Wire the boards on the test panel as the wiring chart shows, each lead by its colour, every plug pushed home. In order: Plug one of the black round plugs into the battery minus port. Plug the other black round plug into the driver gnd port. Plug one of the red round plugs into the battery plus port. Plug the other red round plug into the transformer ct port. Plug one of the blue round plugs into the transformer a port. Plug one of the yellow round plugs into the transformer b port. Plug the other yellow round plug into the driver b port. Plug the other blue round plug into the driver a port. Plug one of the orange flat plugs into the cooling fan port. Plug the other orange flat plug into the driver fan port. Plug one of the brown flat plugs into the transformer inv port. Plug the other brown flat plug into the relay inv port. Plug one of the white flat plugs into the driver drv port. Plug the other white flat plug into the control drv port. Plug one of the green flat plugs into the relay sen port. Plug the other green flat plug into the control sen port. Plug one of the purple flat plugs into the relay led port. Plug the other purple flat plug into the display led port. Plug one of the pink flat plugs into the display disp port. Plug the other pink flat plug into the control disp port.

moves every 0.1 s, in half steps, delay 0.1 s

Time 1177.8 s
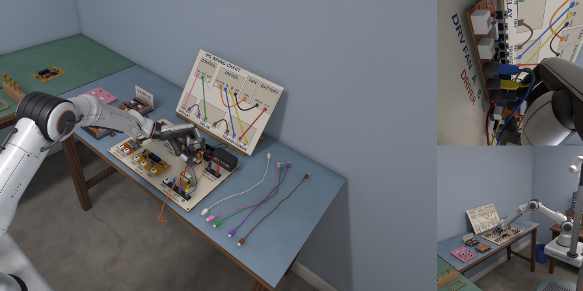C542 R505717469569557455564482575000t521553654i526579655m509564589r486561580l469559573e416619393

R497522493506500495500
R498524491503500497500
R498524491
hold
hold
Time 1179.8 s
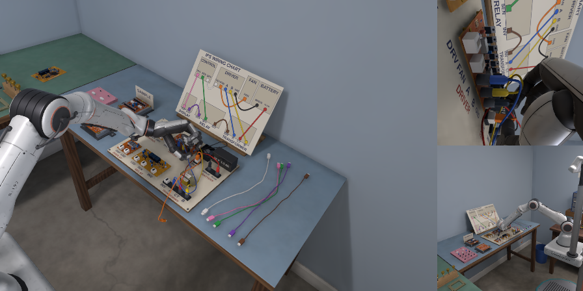C542 R499710472571557458563476574008t525546655i525588657m509562605r486557594l470555585e411616392

R485462507
hold
hold
hold
hold
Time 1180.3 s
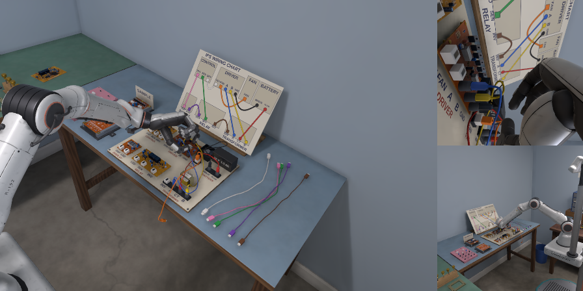C542 R497706473571557458563476574007t525546655i525588657m509562605r486557594l470555585e410614391

R475476469497498500500t500499500i500501500
R448458439496494498500i500501500
R434454422496492498500i500500499
R435468416493492498500i500499500
R439484415493494498500
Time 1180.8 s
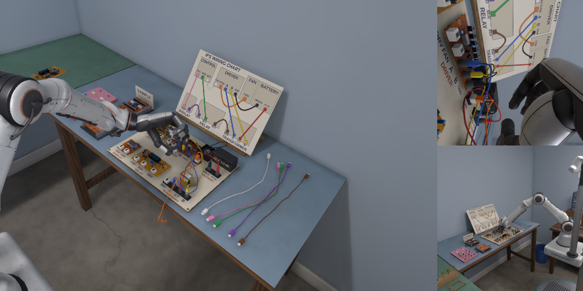C542 R486698461574555461559477578008t525545655i525588656m509562605r486557594l470555585e405601383

R440498410493494498500
R438510408493494498500
R441516409492494499500
R441518409490494498500
R441518409492496496500
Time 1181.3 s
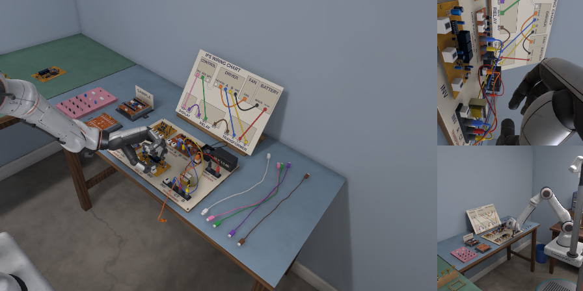C542 R470699438578551464551480584008t525545655i525588657m509562605r486557594l470555585e397588369

R443520410493496498500
R444528412492494499500
R450548419492494499500
R461570436493494498500
R477592459493494498500
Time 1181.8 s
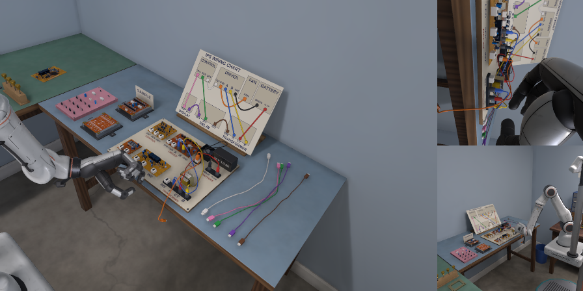C542 R455710415583547468543483589008t525545655i525588657m509562605r486557594l470555585e389585366

R491604479492494499500
R502606490492494499500
R509604492493492498500
R516596492496492498500
R518582493497492500500
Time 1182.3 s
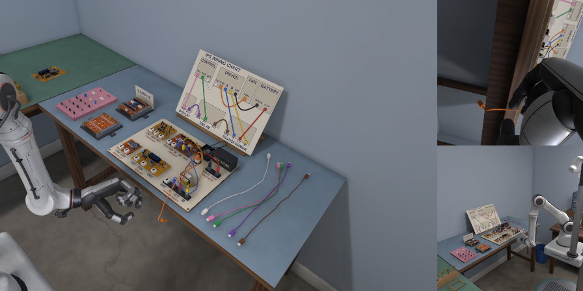C542 R455735412586542470537488592008t525545655i525588657m509562605r486557594l470555585e389603386

R511548494
hold
R500498497
hold
hold
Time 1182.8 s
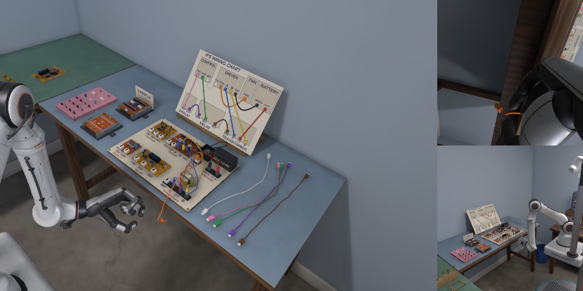C542 R457744412587542472535489593008t525545655i525588657m509562605r486557594l470555585e392613394

hold
R498500494507508512500
R498500488516514523500
R497498487521518526500
R496500485521518526500
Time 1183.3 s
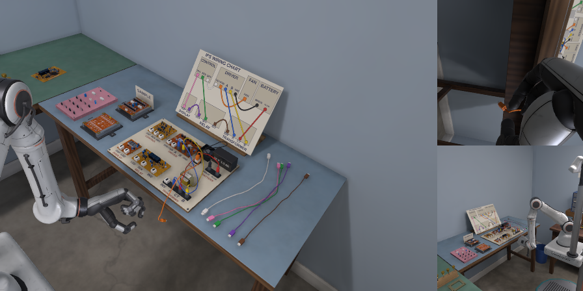C542 R456745410578556470545485588008t525545655i525588657m509562605r486557594l470555585e394607390

R496500485520518528500
R497500487520520528500
R499500486519520526500
R497500487519520526500
R497500487517522525500
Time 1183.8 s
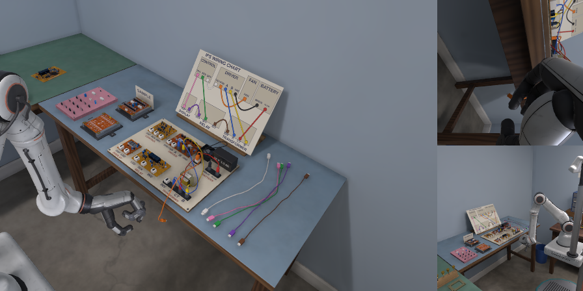C542 R454747407558576470562483577008t525545655i525588657m509562605r486557594l470555585e397600383

R497500487519522523500
R497500487519522523500
R499500486517522525500
R499502486517522525500
R497502484517524525500
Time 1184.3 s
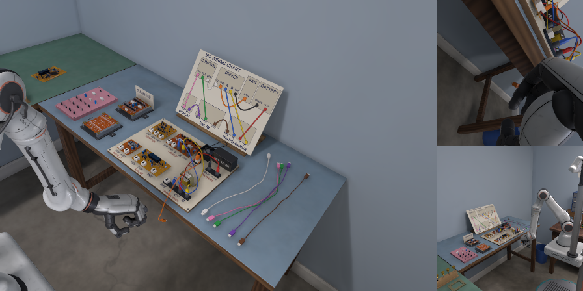C542 R452748404533591475579487559008t525545655i525588657m509562605r486557594l470555585e402592375

R497502484517524525500
R499502486516524523500
R499504486516524523500
R499504486516524523500
R499502486513526523500
